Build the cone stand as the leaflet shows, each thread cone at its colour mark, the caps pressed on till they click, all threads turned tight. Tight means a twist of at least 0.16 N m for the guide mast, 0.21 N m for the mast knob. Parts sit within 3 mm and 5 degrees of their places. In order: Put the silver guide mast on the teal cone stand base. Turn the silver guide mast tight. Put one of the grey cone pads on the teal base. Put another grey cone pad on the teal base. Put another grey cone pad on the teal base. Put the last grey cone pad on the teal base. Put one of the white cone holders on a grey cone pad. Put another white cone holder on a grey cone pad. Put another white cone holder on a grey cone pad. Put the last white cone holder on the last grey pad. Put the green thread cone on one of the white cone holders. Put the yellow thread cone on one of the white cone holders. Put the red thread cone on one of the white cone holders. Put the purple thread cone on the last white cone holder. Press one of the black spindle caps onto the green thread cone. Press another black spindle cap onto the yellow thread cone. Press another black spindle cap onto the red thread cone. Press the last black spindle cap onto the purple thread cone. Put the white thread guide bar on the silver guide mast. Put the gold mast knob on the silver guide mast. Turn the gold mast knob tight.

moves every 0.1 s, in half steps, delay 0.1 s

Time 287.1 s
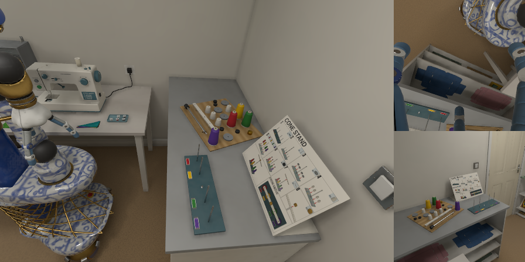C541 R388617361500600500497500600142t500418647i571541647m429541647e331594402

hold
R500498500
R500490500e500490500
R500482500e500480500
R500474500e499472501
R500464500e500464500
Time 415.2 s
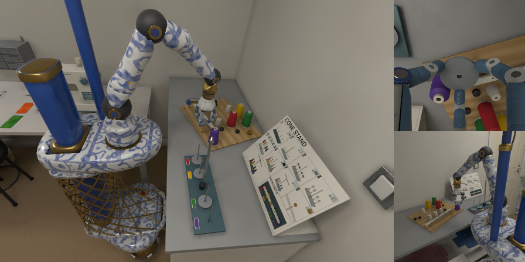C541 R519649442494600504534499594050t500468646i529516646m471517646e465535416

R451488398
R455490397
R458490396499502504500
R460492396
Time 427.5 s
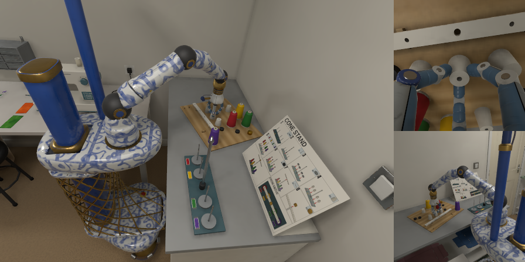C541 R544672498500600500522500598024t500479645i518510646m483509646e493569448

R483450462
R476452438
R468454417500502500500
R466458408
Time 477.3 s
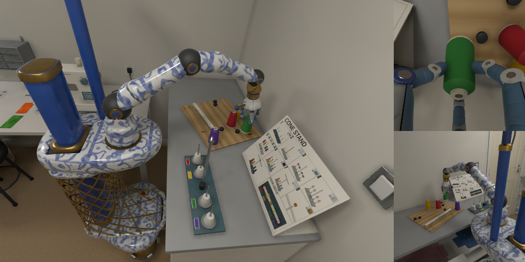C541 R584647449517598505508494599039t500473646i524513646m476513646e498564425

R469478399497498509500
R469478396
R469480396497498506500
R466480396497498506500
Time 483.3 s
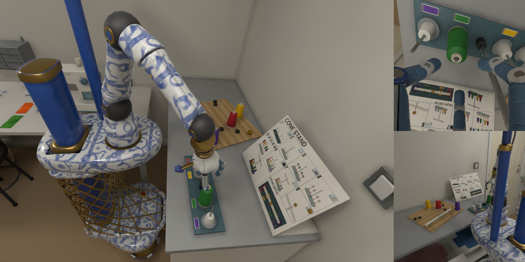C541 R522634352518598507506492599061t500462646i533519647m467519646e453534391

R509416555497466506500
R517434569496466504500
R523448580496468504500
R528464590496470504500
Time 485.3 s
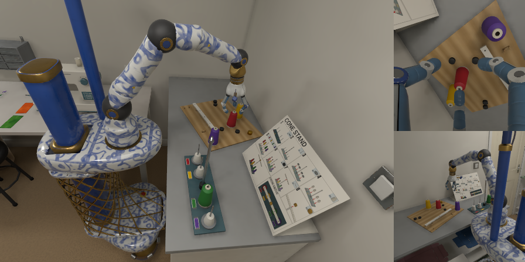C541 R561628451517599502424512564061t500462646i533519647m467519646e480544416

R542528595497482492500
R542528595497482489500
R542528595495482487500
R542528595495482487500
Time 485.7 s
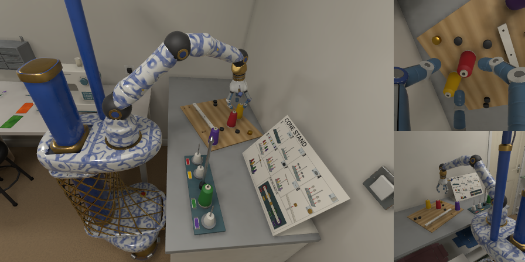C541 R570634472523597501417519553061t500462646i533519647m467519646e490555428

R544530594495482487500
R545530592495482487500
R545530592495484485500
R542532589495484485500
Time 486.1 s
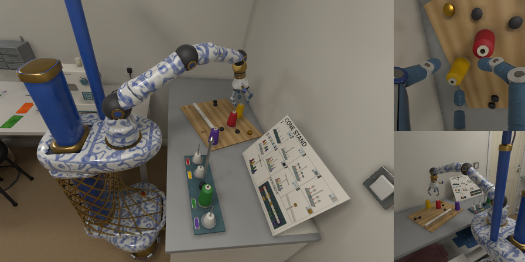C541 R580641492530595500413527541061t500462646i533519647m467519646e497571443

R539532578495486487500
R528532554495490490500
R518530531
R509516511501498496500
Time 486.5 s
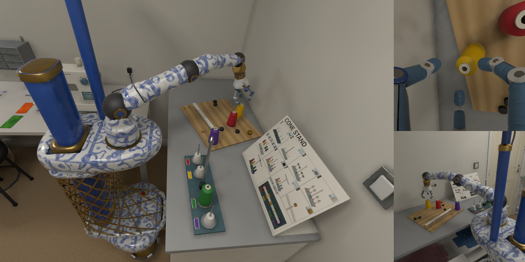C541 R586647505536593500412534533061t500462646i533519647m467519646e499590456

hold
hold
hold
R500518500499500501500
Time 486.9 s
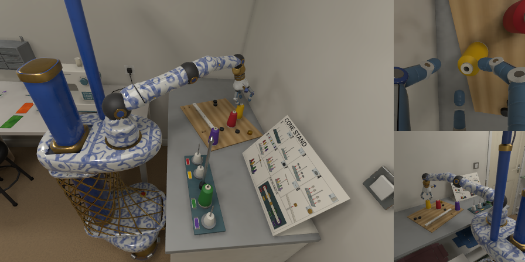C541 R586648505537593501412534533061t500462646i533519647m467519646e499590455

R497536500497500503500
R497548500
R497546500
R499544499
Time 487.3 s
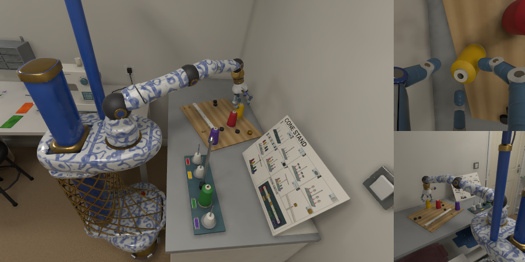C541 R586657505535594499412534533061t500462646i533519647m467519646e500593456

R500536500
R500522500
hold
hold
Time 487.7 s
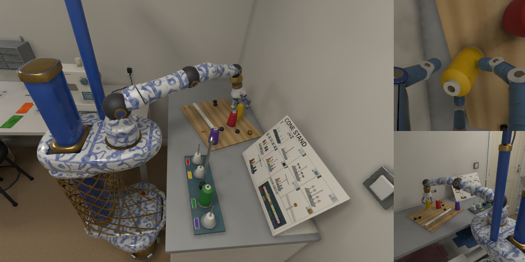C541 R586662505535594499412534533061t500462646i533519647m467519646e500595456

hold
Rt500505500i495497499m504497500
Rt500511500i490494499m509495500
Rt500511500i489494500m510494500
Rt500510500i491495500m509495500
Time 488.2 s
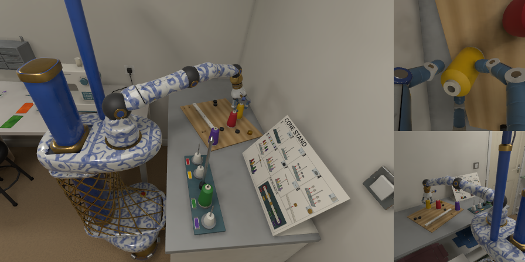C541 R586662505535594499412534533043t500471647i526515646m474515646e500594456

Rt500502499i497498499m503498499
Rt500506497i491495495m508495496
Rt500507496i490494495m509495495
Rm509495496
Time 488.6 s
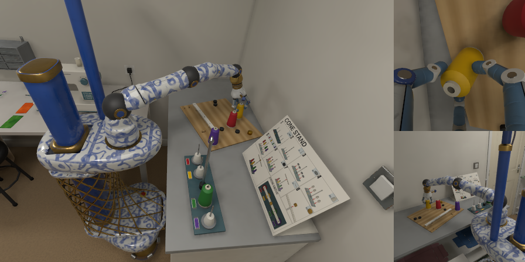C541 R586662505535594499412533533040t500472646i525514646m476514646e500594456

R500482497499502501500t500508497i489493495m511494495
R498456493500504503500t500509497i487493495m512493495
R494430480504512507500t500510497i486492494m513493495
R488412464509522511500
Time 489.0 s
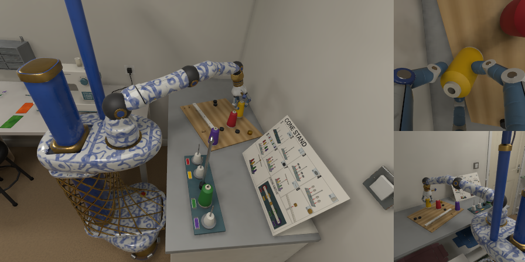C541 R585654504533594499412531537039t500473645i524514646m476514645e500591455

R485412449509528514500
R479418444509532517500
R474426437508534518500
R470436430505534515500
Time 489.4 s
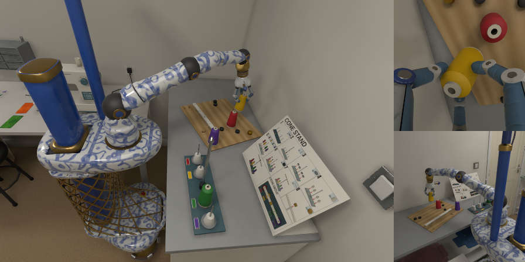C541 R581637492523597499421519558039t500473646i524514646m476514646e499578447

R465444423503536514500
R461452419503536514500
R457460415503536514500
R452468411502536513500
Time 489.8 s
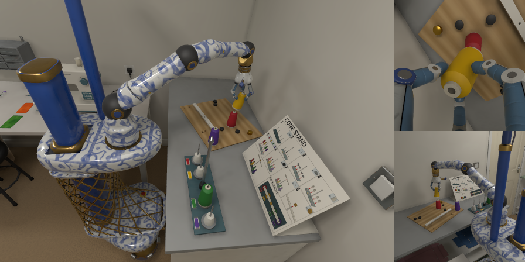C541 R572627475514599498437510577039t500473646i524514646m476514646e495562434

R451474407499536510500
R448482404497536509500
R447488405497536509500
R447492405496536507500
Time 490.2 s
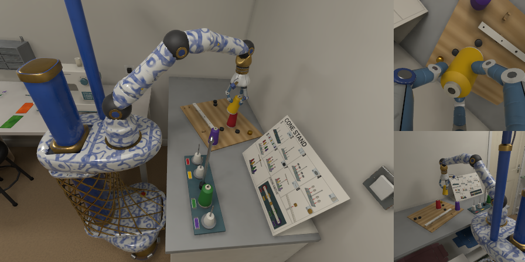C541 R561623455508600495459508591039t500473646i524514646m476514646e485548423

R445494404494534506500
R445496404494534506500
R447500405493534504500
R447502405492534503500
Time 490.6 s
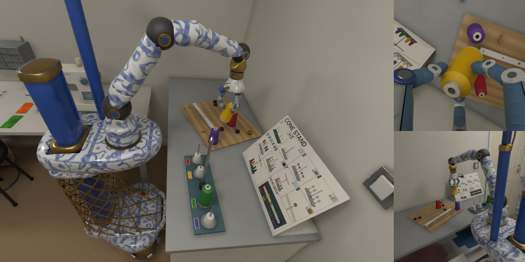C541 R549622435503599490483510598039t500473646i524514646m476514646e473539416

R444502405490534502500
R444502405489532500500i485493494m512492495
R447504405486532500500
R447506405486532500500
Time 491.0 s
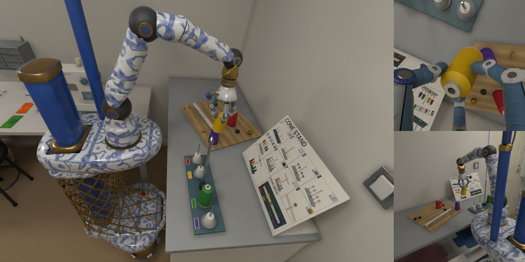C541 R537623415500598483507517598039t500473646i524514646m476513646e462534412

R445508407484532499500
R445508407483532498500
R447508411482532496500
R451510418482528496500
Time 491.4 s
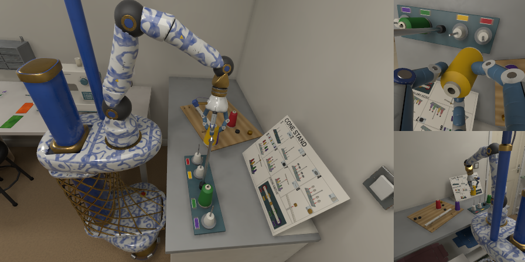C541 R526624395497596472530527591039t500473646i524514646m476513646e453531411

R462516436484520496500
R479522461491512497500i486492494m514493495
R490520482494506500500
R496510493
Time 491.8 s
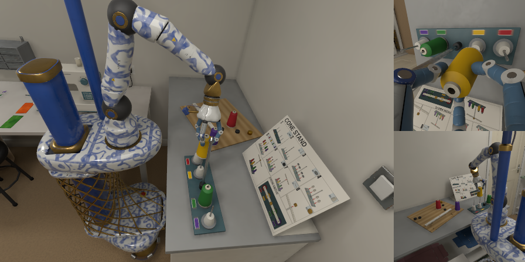C541 R520628386496594466540533586039t500473646i524514646m476514646e451530410

R499502499
hold
hold
R501520499503500497500
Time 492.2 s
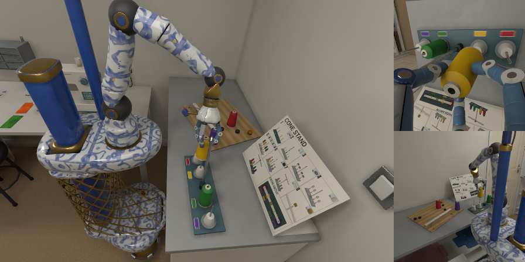C541 R520629385496594465539534585039t500473646i524514646m476514646e451530410

R501540496507500496500
R501554496507500496500
R499562499
R500564500
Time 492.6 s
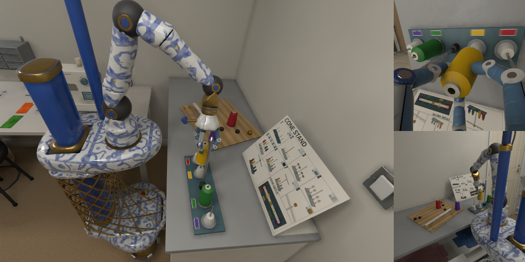C541 R520640385498595468540530587039t500473646i524514646m476514646e456532409

R500564500
R500564500501500499500
R499562501
R500552500
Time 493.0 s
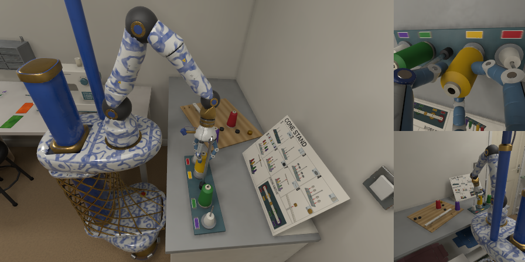C541 R520654385498595469540529587039t500473646i524514646m476514646e465535408

R500538500
R500520500
hold
hold
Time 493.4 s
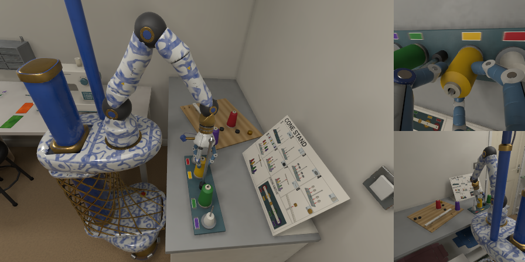C541 R520659385499595469540529587039t500473646i524514646m476514646e469537408

hold
Rt500505498i493496497m507497497
Rt500501500i499500500m501500500
Rt500499500i501500500m499500500
Rt500498500i501501500m499500500
Rt500498500i501501500m498501500
Rt500497500i502501500m498501500
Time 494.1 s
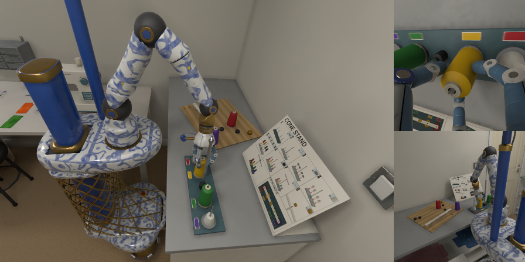C541 R520659385499595469540529587044t500471646i526515646m474515646e469537408

Rt500492500i507504500m493504500
hold
Rt500494500
hold
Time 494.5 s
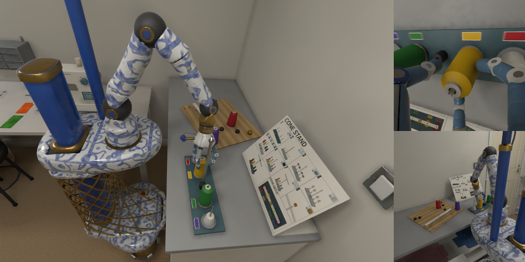C541 R520659385499595469540529587058t500463646i532519646m468518646e469537408

R499488501
R500466506503500500500
R503446517510498501500
R509430531517494502500t500500501
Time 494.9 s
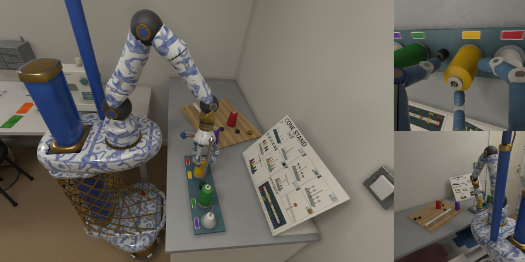C541 R520653387499596472540526588060t500462646i533519646m467519646e464535408

R520432549521494501500
R530444570521494501500
R539462584520496502500
R545476592517498502500
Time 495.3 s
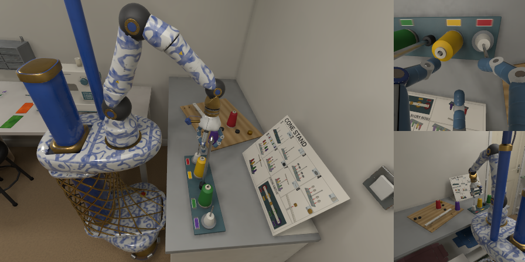C541 R526641401499599486536514592060t500462647i533519646m467519646e460533408

R548488595514500502500
R549496599513500501500
R551500601511500500500
R552504596508500500500
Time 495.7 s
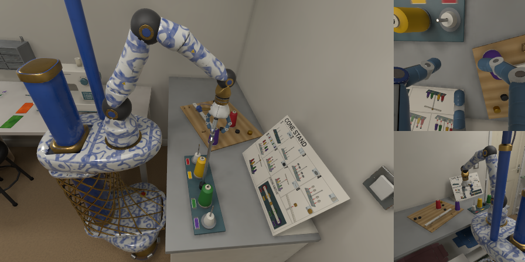C541 R537639422498600494536506593060t500462647i533519646m467519646e469537411

R552506596508502500500
R551508595508502500500
R551510595507502501500
R553512595507502501500
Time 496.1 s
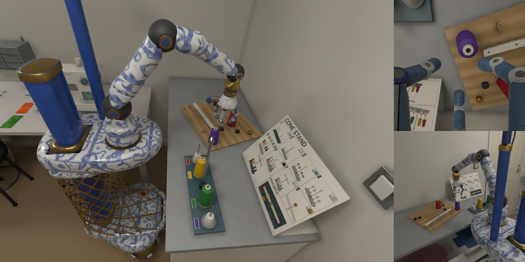C541 R548641442497600499537502593060t500462647i533519646m467519646e481545418

R555514596507502501500
R553514595507502501500
R555514593507502501500
R555514593506502503500
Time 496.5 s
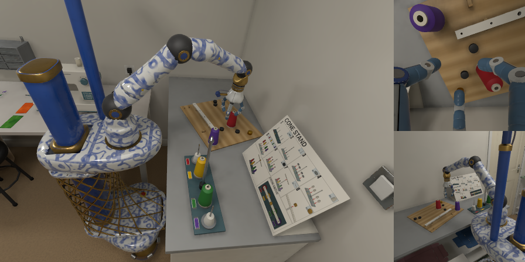C541 R560643463494600503539499592060t500462647i533519646m467519646e493558427

R552516588506502503500
R549520582507502501500
R540524563507502501500
R524528539
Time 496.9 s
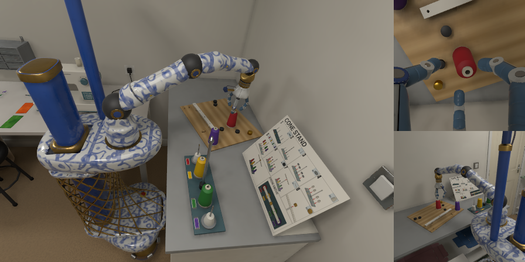C541 R570647480491599507540497592060t500462647i533519646m467519646e503579439

R512522517
R504510504
hold
hold
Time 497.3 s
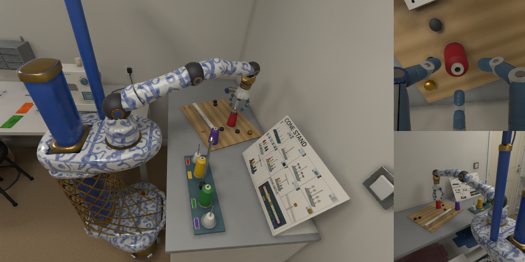C541 R572650482492599508540496592060t500462647i533519646m467519646e504583440

hold
R500516497501500501500
R498532496
R500542497
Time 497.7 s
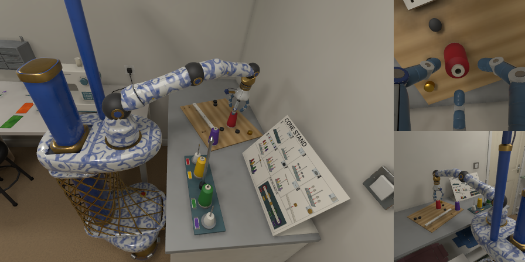C541 R572654482491599509540495592060t500462647i533519646m467519646e505584440

R499540499
R500536500500500500500
R500530500
R500518500
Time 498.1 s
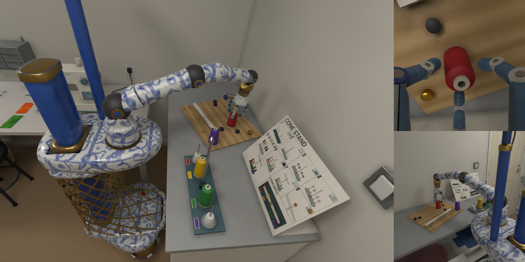C541 R571662482491599509540496592060t500462647i533519646m467519646e506586440

hold
hold
hold
Rt500506500i496498501m504498501
Rt500512500i491495501m509495501
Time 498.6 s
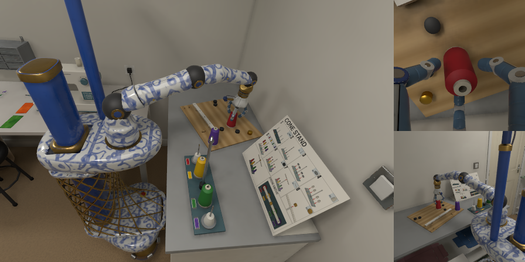C541 R571662482491599509540496592058t500463647i533519646m468518646e506586440

Rt500513500i490494500m510494500
Rt500506500i490494500m507496500
Rt500501500i499499500m505497500
Rt500505498i495497498m504498498
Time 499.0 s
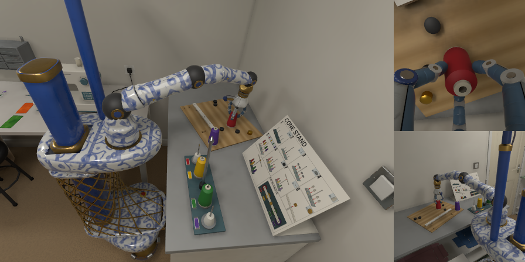C541 R571662482491599509540496592041t500472647i526515648m476514647e506586440

Rt500511496i489494495m510494495
Rt500514495i484491493m514492493
R497488497t500511496i487492495m512493495
R496464493
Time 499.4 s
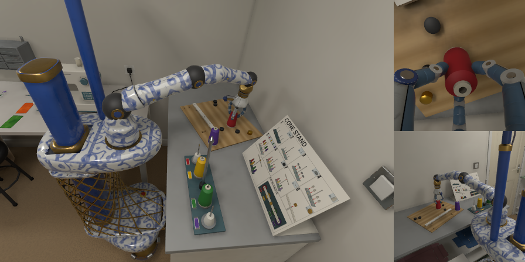C541 R571662481491599509540496592038t500474647i524514647m476513646e505585439

R487444479499500499500
R473434458496500496500i488493495
R460432440496500496500t500511495i486492494m514492494
R453432431496500496500t500513495i485491493m515491493
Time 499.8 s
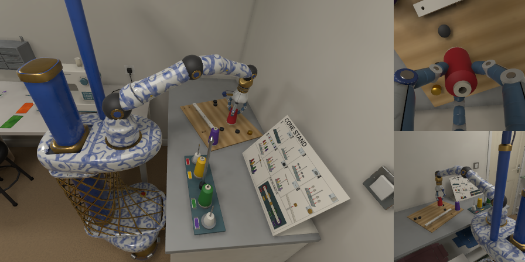C541 R566649473494600507540496592038t500474647i524514647m476513646e499569433

R451436426494500497500t500514494i483489492m517490492
R451440423494500497500t500514495
R450446422i484490493
R448450421497500500500
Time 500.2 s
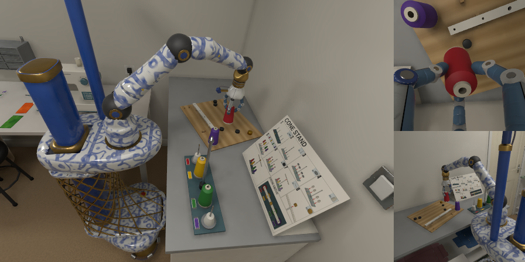C541 R556637457497600504540497592038t500474646i524514646m476513646e486550423

R445454418
R443460418
R441466414
R441474414
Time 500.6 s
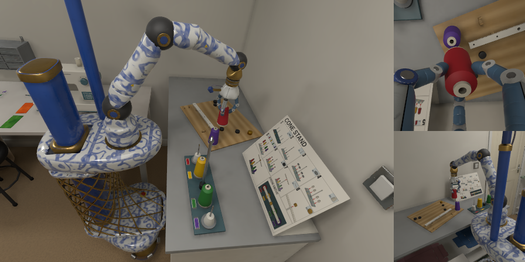C541 R543628440497600504540498592038t500474647i524514646m476513646e472539415

R441480414500500503500
R440486412502500504500
R438490411502500507500
R438494411502500507500
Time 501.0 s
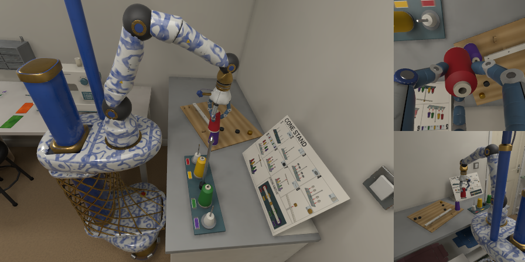C541 R530625421496600505540497591038t500475647i524514646m476513646e458532410

R441500417504500507500
R447504425504500507500
R460510443503500506500
R478518468
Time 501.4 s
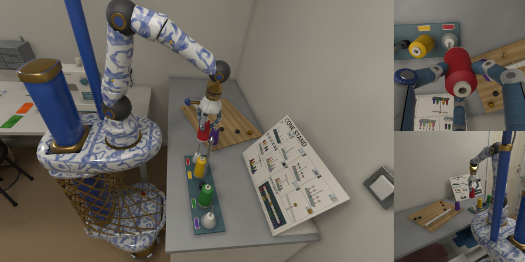C541 R519626406492599509541495591038t500475647i524514646m476513646e450530408

R491518486
R497510494
hold
hold
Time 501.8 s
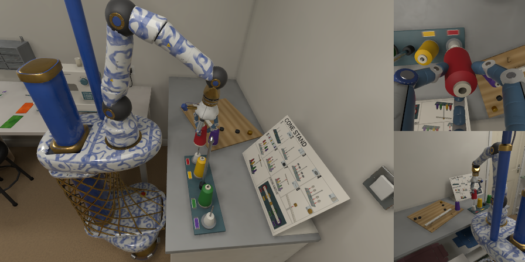C541 R517629404492599508541496591038t500475646i524514646m476513646e450530407

hold
R500520500
R500544500
R500558500
R500560500
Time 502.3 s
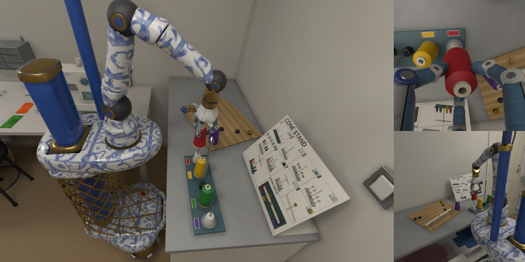C541 R517635404491599508541496591038t500475646i524514646m476513646e454531406

R500560500
R500562500
R500562500
R500558500
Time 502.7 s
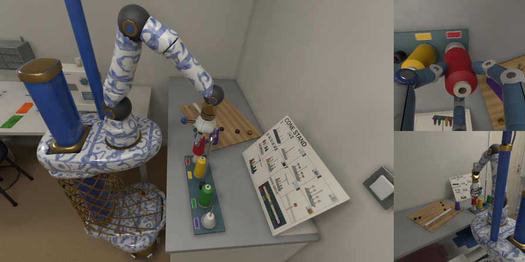C541 R517649404491599509541496591038t500475646i524514646m476513646e462534404

R497550500
R499538501
R500520500
hold
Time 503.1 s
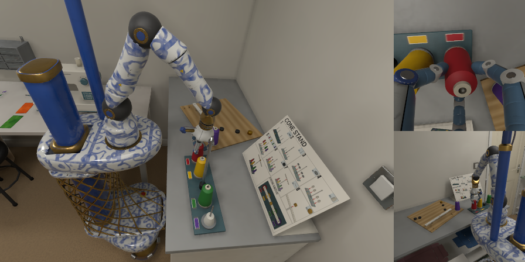C541 R517659404491599508540496591038t500475646i524514646m476513646e467537403

R500498500500502500500
hold
hold
R499500499t500510496i488492495m513492494
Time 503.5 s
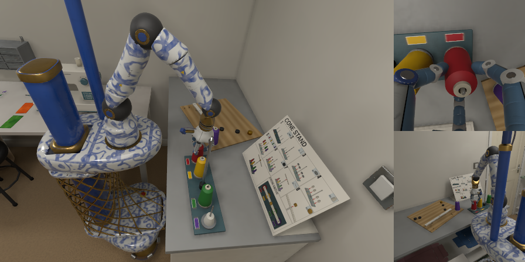C541 R517659404491599509541496591038t500475646i524514646m476513646e467537403

Rt500503499i496497499m505497499
Rt500499500i501500500m499500500
Rt500499500i501501500m499501500
Rt500499500i501501500m499501500
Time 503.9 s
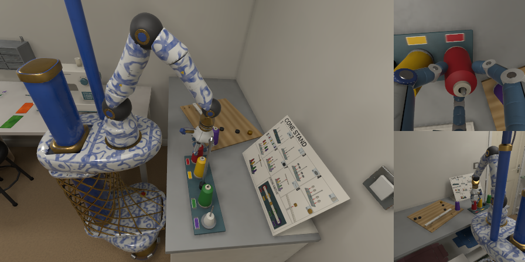C541 R517659404491599509541496591042t500472647i526515647m475514647e467537403

Rt500498500i502501500m498501500
Rt500494500i504503500m496503500
Rt500490500i508504500m493504500
Ri506503500
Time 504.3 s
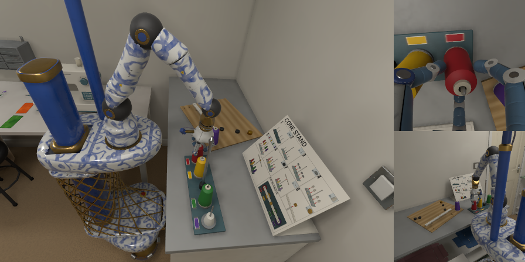C541 R517659404491599509541496591052t500466647i530517647m471517647e467537403

hold
hold
hold
R500498500
R501484501
